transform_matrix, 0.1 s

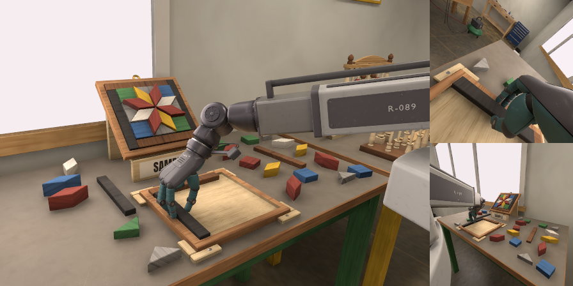R 390 522 874, 0 1 -100, -21 98 1, 26, tips 15 25 122, 23 66 123, 6 65 123, -8 28 65, -17 31 57. Base. Camera -238 728 1281, 85 -39 -34, -40 -91 5
matrix: -0.978 -0.207 -0.001 0.390 -0.207 0.978 0.006 0.522 -0.001 0.006 -1.000 0.874; gripper: 0.026; thumb: 0.015 0.025 0.122; index: 0.023 0.066 0.123; middle: 0.006 0.065 0.123; ring: -0.008 0.028 0.065; little: -0.017 0.031 0.057
base: 0.000 0.000 0.000

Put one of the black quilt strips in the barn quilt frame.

matrix: -0.978 -0.207 -0.001 0.391 -0.207 0.978 0.005 0.523 0.000 0.005 -1.000 0.876; gripper: 0.038; thumb: 0.015 0.019 0.122; index: 0.023 0.073 0.123; middle: 0.006 0.076 0.123; ring: -0.008 0.029 0.068; little: -0.017 0.031 0.060
